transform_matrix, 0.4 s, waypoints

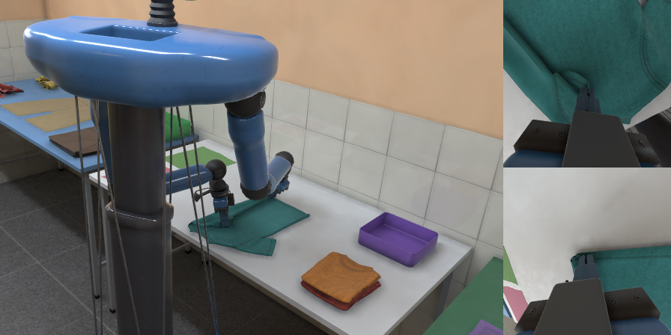R 632 -172 28, 39 26 -89, -41 -81 -42, 2. L 335 -78 29, 12 -15 -98, -94 -33 -7, 3. Base. Camera -1140 -636 953, 87 28 -40, 32 -94 5
right matrix: 0.827 -0.408 0.386 0.632 -0.522 -0.812 0.259 -0.172 0.208 -0.416 -0.885 0.028; gripper: 0.002
left matrix: 0.313 -0.942 0.119 0.335 -0.933 -0.328 -0.145 -0.078 0.176 -0.066 -0.982 0.029; gripper: 0.003
base: 0.000 0.000 0.000

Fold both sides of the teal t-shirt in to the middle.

right matrix: 0.827 -0.408 0.387 0.631 -0.523 -0.812 0.261 -0.174 0.208 -0.418 -0.884 0.028; gripper: 0.000
left matrix: 0.311 -0.943 0.118 0.334 -0.934 -0.326 -0.146 -0.080 0.176 -0.065 -0.982 0.028; gripper: 0.004
